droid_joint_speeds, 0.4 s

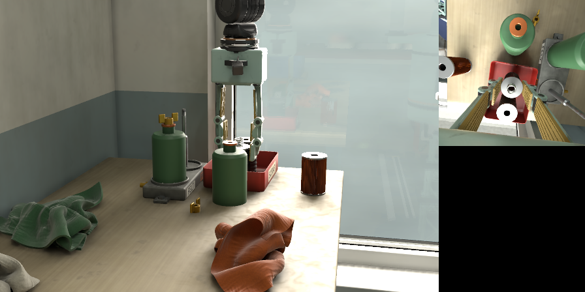R joints -58 51 108 1 21 58, 420 635 87, 0 0 -100, 1 100 0, 57. Torso joints 269. Base. Camera -934 375 436, 95 22 -24, 22 -98 0

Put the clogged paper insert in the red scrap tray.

[0.00, 0.00, 0.00, -0.01, 0.00, 0.01, 0.61, 0.000, 0.000, 0.000, 0.000]
